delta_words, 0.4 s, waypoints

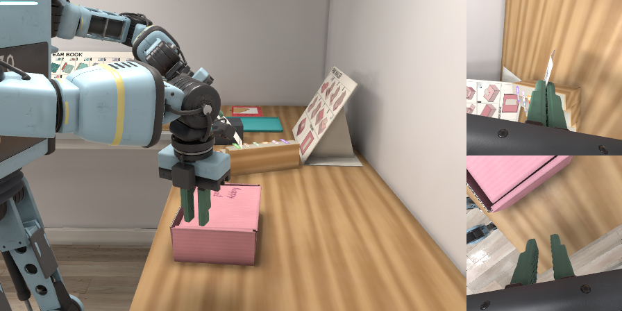R -61 352 736, 1 99 13, 90 5 -43, 18. L -39 290 1245, 70 71 -2, -71 70 2, 0. Base. Camera 494, 0 31 95, 100 -1 0

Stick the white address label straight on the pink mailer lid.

R down 1 tipaway 0 L right 6 down 3 near 102 cw 1 close 1 B500500500
